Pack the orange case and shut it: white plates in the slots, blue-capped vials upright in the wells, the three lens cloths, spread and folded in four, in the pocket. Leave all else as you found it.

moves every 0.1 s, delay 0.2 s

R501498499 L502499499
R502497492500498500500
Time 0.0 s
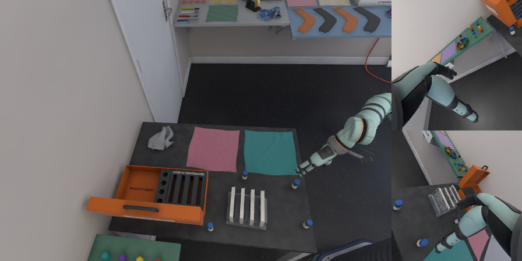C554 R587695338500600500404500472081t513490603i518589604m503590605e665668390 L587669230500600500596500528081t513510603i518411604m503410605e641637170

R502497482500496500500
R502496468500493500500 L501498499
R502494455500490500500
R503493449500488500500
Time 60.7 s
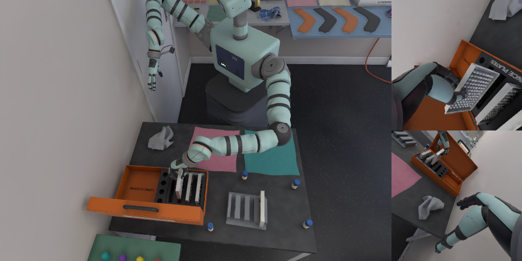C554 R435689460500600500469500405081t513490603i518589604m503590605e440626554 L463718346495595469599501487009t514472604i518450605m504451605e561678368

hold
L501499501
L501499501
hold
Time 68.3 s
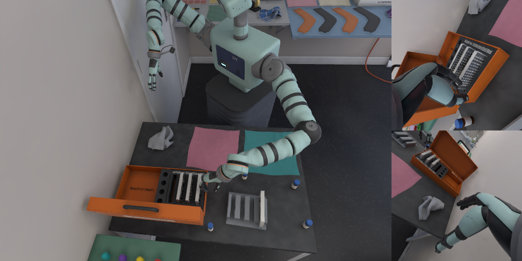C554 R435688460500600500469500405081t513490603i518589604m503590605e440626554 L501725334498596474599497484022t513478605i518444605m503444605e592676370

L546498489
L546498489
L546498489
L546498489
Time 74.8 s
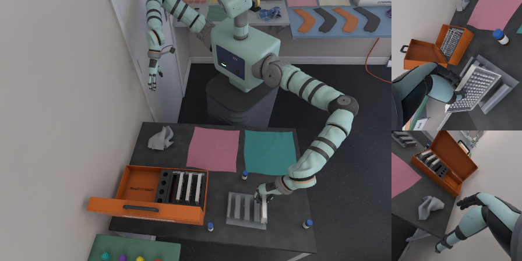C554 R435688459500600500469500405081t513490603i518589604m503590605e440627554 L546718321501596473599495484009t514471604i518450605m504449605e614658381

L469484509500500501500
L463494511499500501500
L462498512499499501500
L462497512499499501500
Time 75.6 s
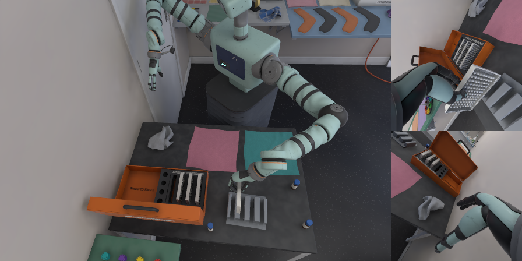C554 R435688459500600500469500405081t513490603i518589604m503590605e440626554 L518709329498596472599497485009t514471604i518450605m504449605e601667373

L462498512499500502500
L462497512499499502500
L462498512
L462498512498500501500
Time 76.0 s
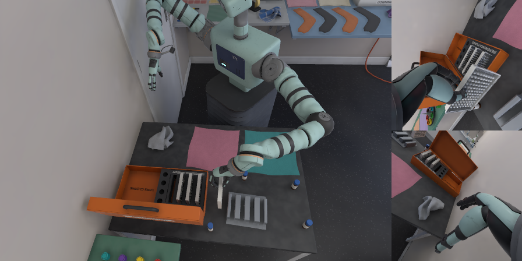C554 R435688459500600500469500405081t513490603i518589604m503590605e440626554 L501708333497596471599498485009t514471604i518450605m504449605e589671369

L462497512498500502500
L463497512
L463497512499499502500
L462498511
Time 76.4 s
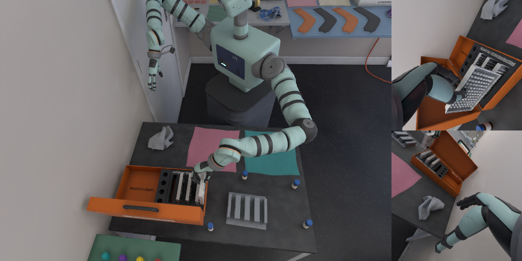C554 R435688459500600500469500405081t513490603i518589604m503590605e440626554 L484708338496595470599500486009t514471604i518450605m504449605e575675367

L463498511
L463498512499500501500
L464501512498500502500
L467507511
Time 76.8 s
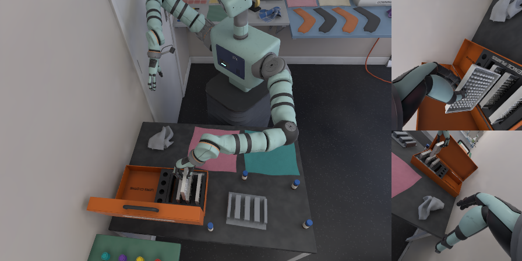C554 R435688460500600500469500405081t513490603i518589604m503590605e440626554 L467708343495595470599501487009t514471604i518450605m504449605e560676368

L478515508
L489522506
L496521503
L499514502
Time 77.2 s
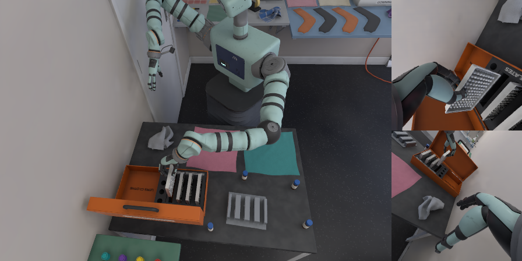C554 R435689460500600500469500405081t513490603i518589604m503590605e440626554 L454713347494595468599502487009t514471604i518450605m504449605e550680371

L500507501
L501501501
hold
hold
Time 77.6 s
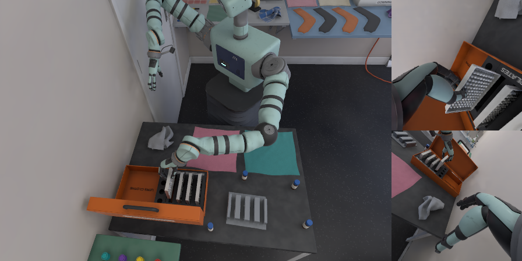C554 R435688460500600500469500405081t513490603i518589604m503590605e440626554 L453719347494595468599502487009t514471604i518450605m504449605e550683371

hold
hold
L502498500
hold
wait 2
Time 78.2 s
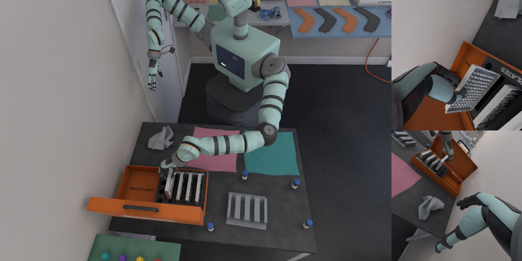C554 R435688460500600500469500405081t513490603i518589604m503590605e440626554 L453719347494595468599502487009t514471604i518450605m504449605e550683371

L501499500
L501500500499500500500
L501501500498500499500
L501503501498501499500
L501503501
L502503501499501500500
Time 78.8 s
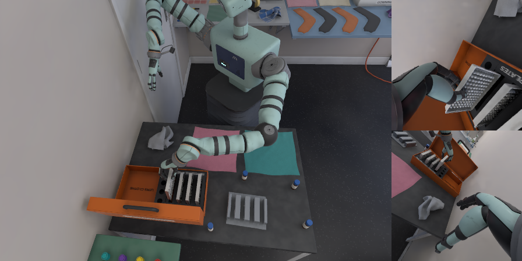C554 R435688460500600500469500405081t513490603i518589604m503590605e440626554 L453720347495594466599501487009t514471604i518450605m504449605e550683371

L502503501
L501504501
L501504501501500500500
L501503500
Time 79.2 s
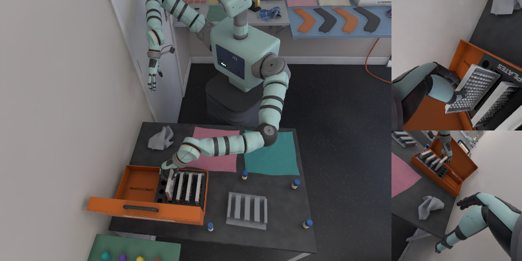C554 R435688460500600500469500405081t513490603i518589604m503590605e440626554 L453722347494594465599500485009t514471604i518450605m504449605e550684371

L500503500502500500500
L500503500503500499500
L501503499503500499500
L501503498503500500500
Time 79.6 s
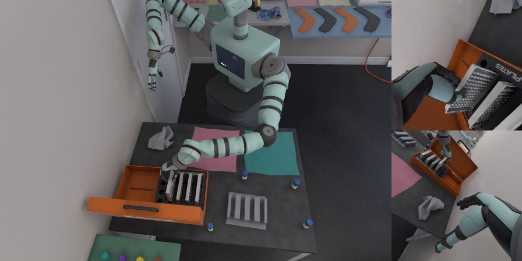C554 R435688460500600500469500405081t513490603i518589604m503590605e440626554 L453725347495595468599500485009t514471604i518450605m504449605e549685372

L501503498503500500500
L501503499502500500500
L501503499502500500500
L501503500
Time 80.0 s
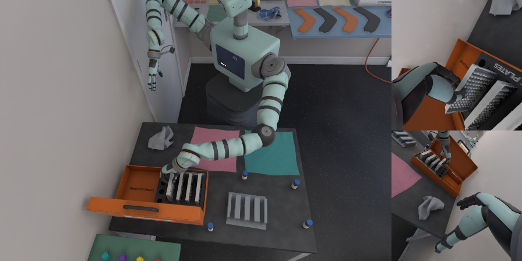C554 R435688460500600500469500405081t513490603i518589604m503590605e440626554 L453727346496596472599500485009t514471604i518450605m504450605e548686373

L501503501
L501503501
L501503501
L501504501
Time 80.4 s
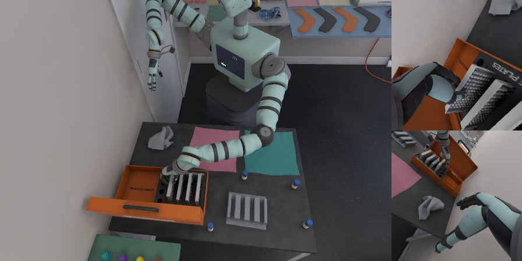C554 R435688460500600500469500405081t513490603i518589604m503590605e440626554 L453729345496596474599501485009t514471604i518450605m504450605e548687373

L501504501
L501503501
L501503501
L501504501
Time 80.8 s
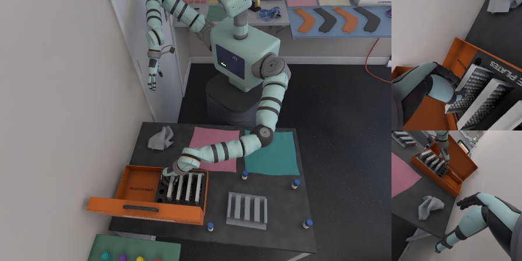C554 R435688460500600500469500405081t513490603i518589604m503590605e440626554 L453731345496596474599500485009t514471604i518450605m504450605e547688373

L501504501t501480492i499513495m500507497
L501503501
L501502501
L501502501
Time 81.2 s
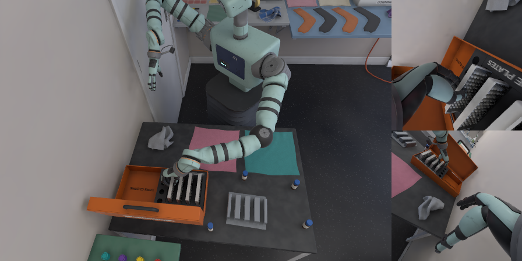C554 R435688460500600500469500405081t513490603i518589604m503590605e440626554 L453734345496596474599500485009t514471604i518450605m504450605e547690374

L501502501
L501501501
hold
hold
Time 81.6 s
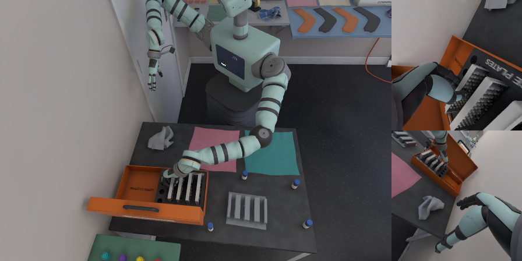C554 R435688460500600500469500405081t513490603i518589604m503590605e440626554 L453735345496596474599500485009t514471604i519450605m504450605e547690374

Lt500490497i499506498m500504499
Lt501500500i500501500m500501500
Lt500501500i500499500m500499500
Lt500501500i500498500m500498500
L502500500t500501500i500498500m500497500
Lt500502500i500497500m500497500
Lt500504500i500496500m500497500
L501498501t500503500i500497500
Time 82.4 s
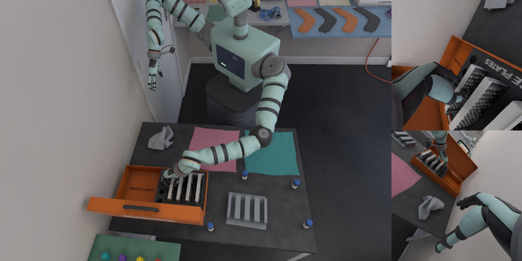C554 R435689460500600500469500405081t513490603i518589604m503590605e440626554 L453736345496596474599500485014t514473605i518447605m504447605e547690374

Lt500503500i500499500
hold
Lt499501500i499500500
hold
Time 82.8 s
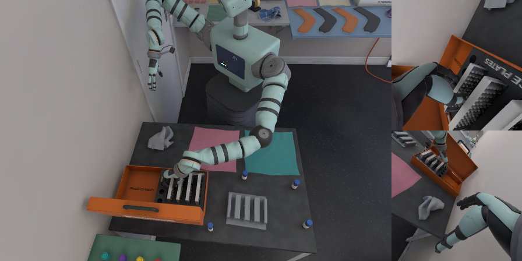C554 R435688460500600500469500405081t513490603i518589604m503590605e440626554 L453736345496596474599500485021t513477605i518444605m504444605e547690374

hold
L501488501
L502477501500499500500
L508472500500498500500
L514473499501496500500
L514482499502491501500
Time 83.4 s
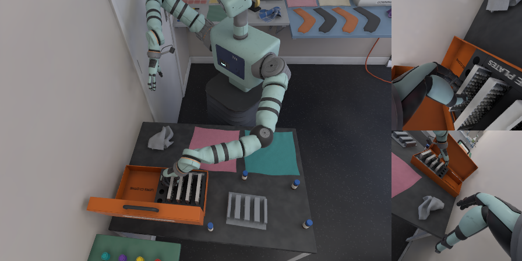C554 R435688460500600500469500405081t513490603i518589604m503590605e440626554 L454730345496596474599501486021t513478605i518444605m504444605e549687372

L511491500503486501500e510492495
L511496499503485501500
L513496499503485501500
L516496499503484501500
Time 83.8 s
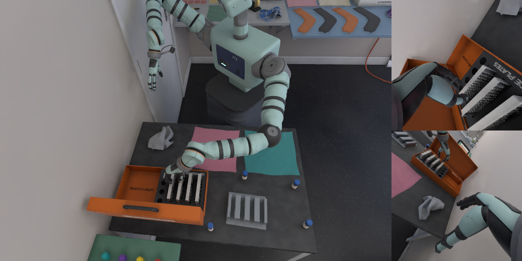C554 R435689460500600500469500405081t513490603i518589604m503590605e440626554 L459724345499597476600502502021t513478605i518444605m504444605e555683370

L518496499503484501500
L518496499503485501500
L518497498503485501500
L517497498503485500500
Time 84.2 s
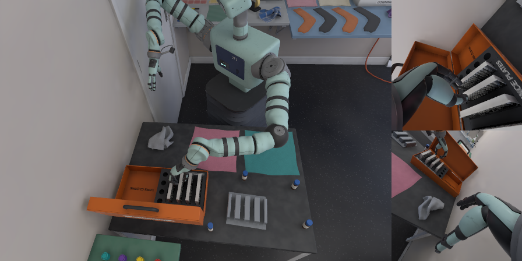C554 R435688460500600500469500405081t513490603i518589604m503590605e440626554 L466723344502598481596503526021t513478605i518444605m504444605e561682368

L517496499503485500500
L518496499503484501500
L518496499503484501500
L518496499503485501500
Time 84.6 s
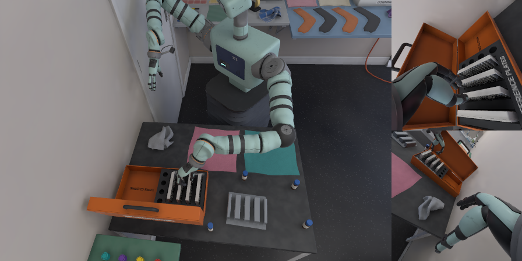C554 R435688460500600500469500405081t513490603i518589604m503590605e440626554 L474722343505599486588502548021t513478605i518444605m504444605e567680367

L517497499503485501500
L517497498503485500500
L516497499503486500500
L510497500501491500500
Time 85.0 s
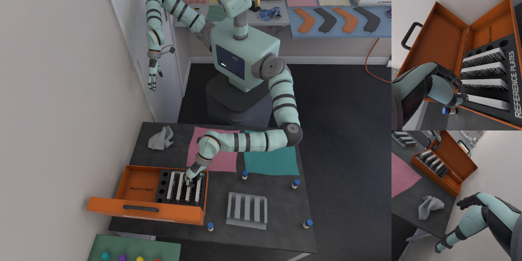C554 R435688460500600500469500405081t513490603i518589604m503590605e440626554 L481721342506599492574501567021t513478605i518444605m504444605e571678367

L504498500500497500500
hold
hold
hold
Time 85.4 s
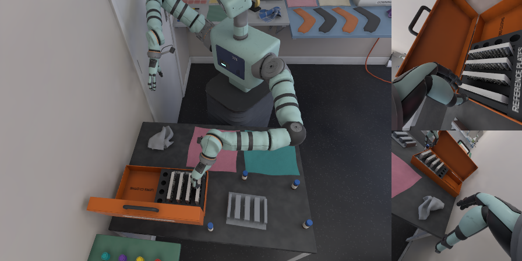C554 R435688460500600500469500405081t513490603i518589604m503590605e440626554 L485721342506600494566500575021t513478605i518444605m504444605e572677367

hold
L500498502
hold
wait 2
L506498496500494501500t500505500i500495500m500495500
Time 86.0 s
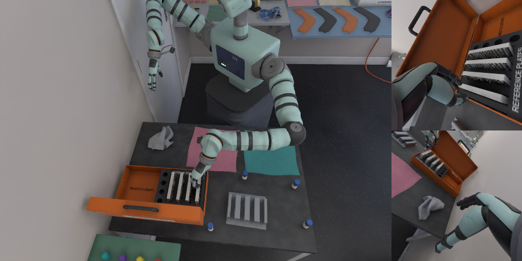C554 R435688460500600500469500405081t513490603i518589604m503590605e440626554 L485720342507600494566500575021t513478605i518444605m504444605e572677367

L511498491500488502500t500507500i500493500m500492500
L512499490500485502500
L512499490500485502500i500496500
L512498490499485502500
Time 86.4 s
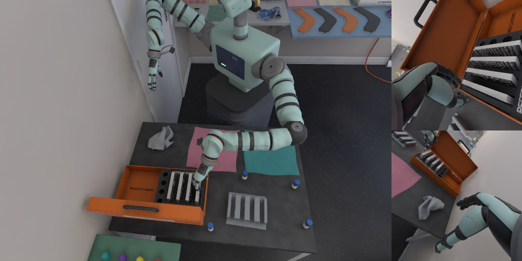C554 R435688460500600500469500405081t513490603i518589604m503590605e440626554 L488721339505600495554501584033t513483605i518438605m504438605e573677367

L512498490499485502500
L512498490500486502500
L512498489500486502500
L511499489499485502500
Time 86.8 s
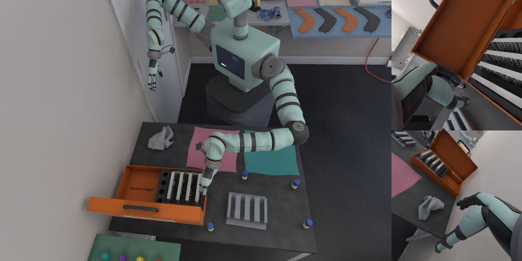C554 R435688460500600500469500405081t513490603i518589604m503590605e440626554 L493720334503600496534503594036t513484605i518436605m504436605e575676367

L510499488499485502500
L508500486500486502500
L506501483500488502500
L503503475499493501500
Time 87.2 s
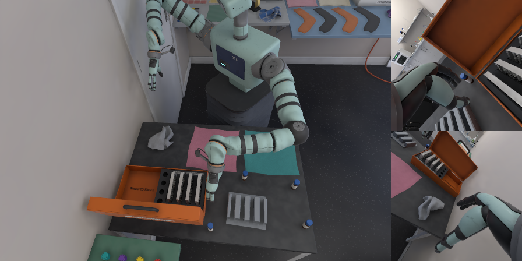C554 R435688460500600500469500405081t513490603i518589604m503590605e440626554 L497721329501600496515504599036t513484605i518436605m504436605e574676367

L499506466
L496509461
L494512463
L494517472
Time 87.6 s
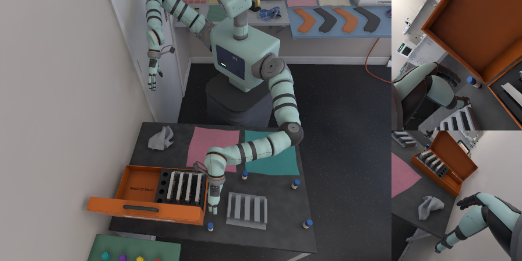C554 R435688460500600500469500405081t513490603i518589604m503590605e440626554 L496724314500600496506504600036t513484605i518436605m504436605e568679367

L495520482
L497518491
L499514497
L500507500
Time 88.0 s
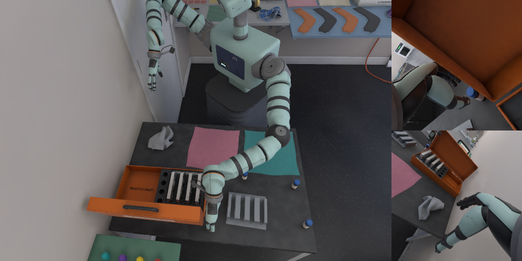C554 R435689459500600500469500405081t513490603i518589604m503590605e440626554 L494733304500600496506504600036t513484605i518436605m504436605e560683369

L500501501
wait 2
L500499501
L500501501
L501503501
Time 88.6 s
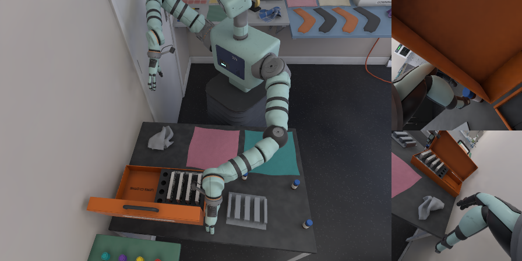C554 R435688460500600500469500405081t513490603i518589604m503590605e440626554 L494735304500600496506504600036t513484605i518436605m504436605e559684369

L501503501
L500503501
L500504501
L501504501
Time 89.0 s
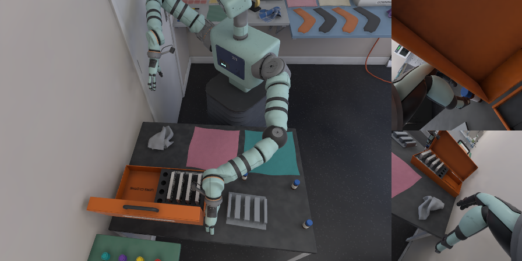C554 R435688460500600500469500405081t513490603i518589604m503590605e440626554 L493737304500600496506504600036t513484605i518436605m504436605e558685369

L501504501
L500503501
L500501502
L501500502
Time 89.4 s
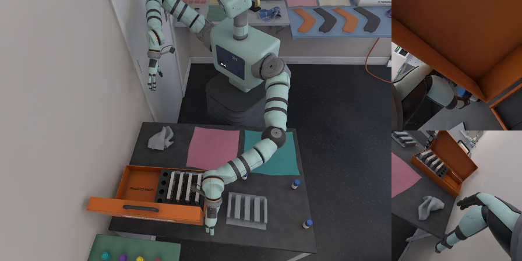C554 R435688460500600500469500405081t513490603i518589604m503590605e440626554 L493740304500600496506504600036t513484605i518436605m504436605e558687370

L501499501
hold
hold
Lt500496500i500502500m500503500
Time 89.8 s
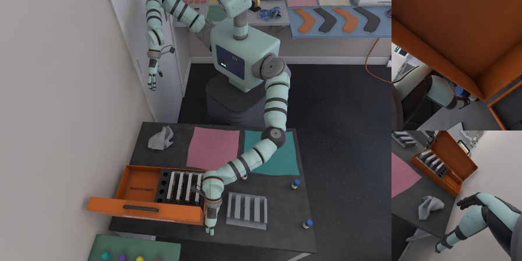C554 R435688460500600500469500405081t513490603i518589604m503590605e440626554 L493740304500600496506504600036t513484605i518436605m504436605e558687370

Lt500493500i500505500m500505500
Lm500505500
Lt500494500i500505500m500505500
Lt500495500i500505500m500505500
Lt500496500i500505500m500505500
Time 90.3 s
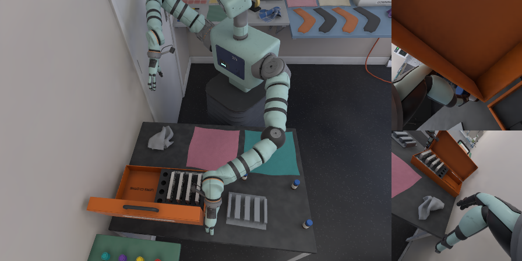C554 R435688460500600500469500405081t513490603i518589604m503590605e440626554 L493740304500600496506504600025t513478605i518441605m504441605e558687370

Lt500495500i500505500m500505500
Lt500500499i500501500m500506500
Lt500495498i500502499m500501499
Lt501488496i500506498m500502498
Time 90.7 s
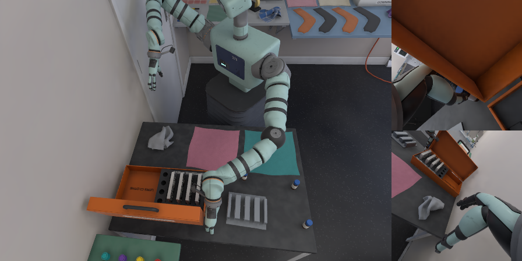C554 R435688460500600500469500405081t513490603i518589604m503590605e440626554 L493740304500600496506504600018t513476605i518445606m504446606e558687370

Lt501483495i500509497m500503498
hold
Lt501486496m500505498
hold
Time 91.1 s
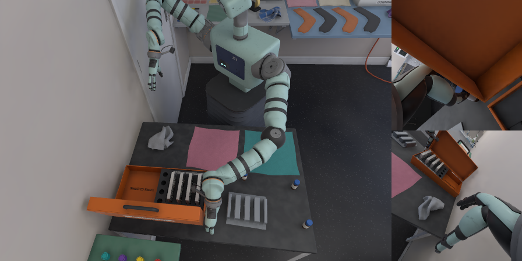C554 R435688460500600500469500405081t513490603i518589604m503590605e440626554 L493740304500600496506504600016t513473604i518446605m504446605e558687370

Lm500506498
hold
Lt502485495i499510497
hold
hold
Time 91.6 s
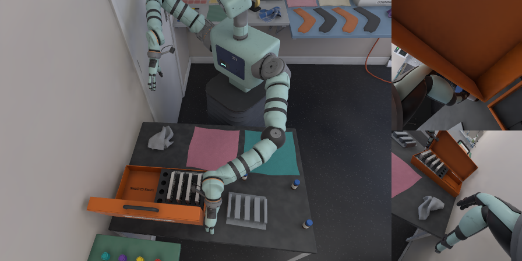C554 R435688460500600500469500405081t513490603i518589604m503590605e440626554 L493740304500600496506504600015t513473604i518446605m503446605e558687370

L501491501e499494499
L502483502
L503475504
L503470508
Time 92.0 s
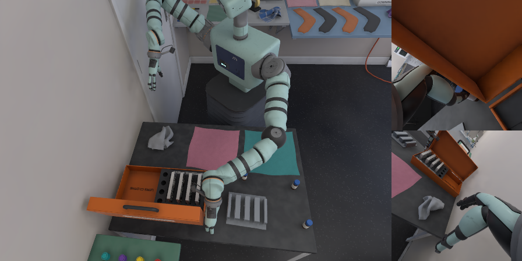C554 R435688459500600500469500405081t513490603i518589604m503590605e440626554 L494737304500600495506505600015t513473604i518446605m503446605e559685369

L504472515
L504475522
L504479527
L504481529501500500500
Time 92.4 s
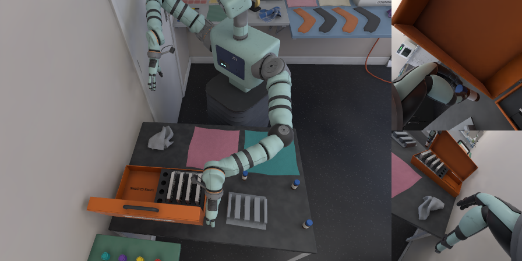C554 R435688460500600500469500405081t513490603i518589604m503590605e440626554 L495727308500600495506505600015t513473604i518446605m503446605e563681368

L504482529
L503483529501501500500
L499485528501504500500
L493487526501507500500
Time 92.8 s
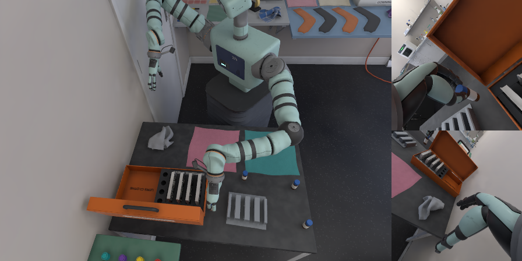C554 R435688460500600500469500405081t513490603i518589604m503590605e440626554 L496718322499600495507505600015t513474604i518446605m503446605e572676367

L488489524501510500500e499495500
L484492522500513500500e496497500
L482494520500514499500e493499500
L482495518501514500500
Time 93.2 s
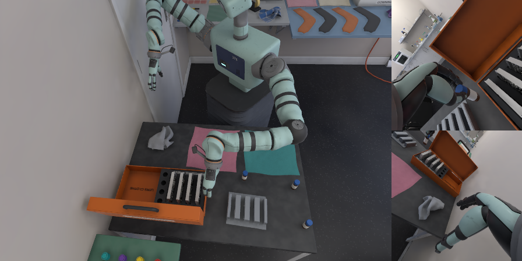C554 R435688460500600500469500405081t513490603i518589604m503590605e440626554 L491714332498600495522505598015t513474604i518446605m503446605e572674367

L484495516501513500500
L486496514500511500500
L489497511500508500500
L493497508500506501500
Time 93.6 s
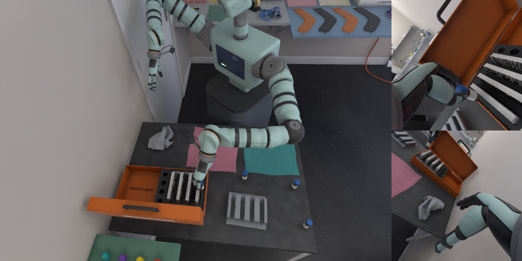C554 R435688460500600500469500405081t513490603i518589604m503590605e440626554 L485713339499600496538504592015t513474604i518446605m503446605e570674367

hold
hold
hold
hold
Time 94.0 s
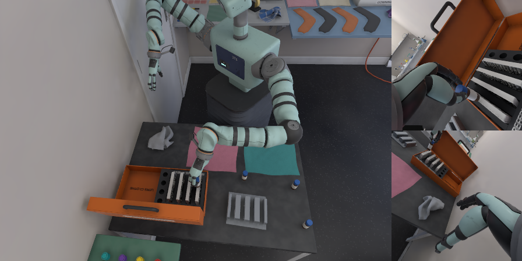C554 R435688460500600500469500405081t513490603i518589604m503590605e440626554 L482713341498600496545505589015t513474604i518446605m503446605e569675367

B500500499
L500498501 B504497489
B510494473
B513491463
L496500501500500499500 B512491464
Lt500485495m501506497 B508495477
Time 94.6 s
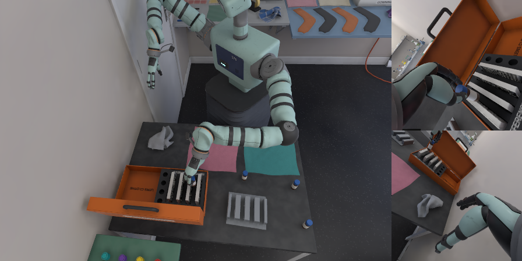C554 R431688465500600500464500407081t513490603i518589604m503590605e440626560 L471712344497600496550505587015t513474604i518446605m503446605e555675365

hold
hold
hold
hold
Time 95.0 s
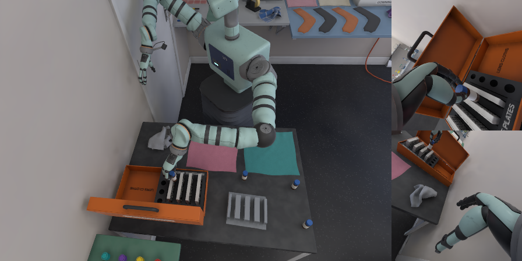C554 R424689472500600500458500409081t513490603i518589604m503590605e441626565 L457713349498600496554504584015t512474604i518446605m504446605e548674364

hold
hold
hold
hold
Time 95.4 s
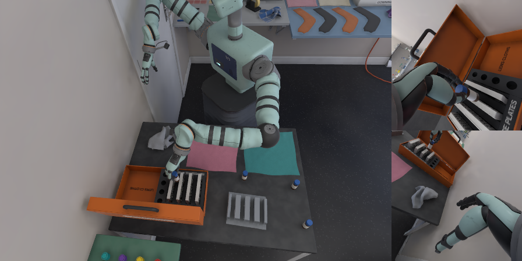C554 R425689471500600500458500409081t513490603i518589604m503590605e440626564 L459713348498600497554504584015t512474604i518446605m504446605e547675364

hold
L501498500
L495499495500503500500
L489499490500507500500
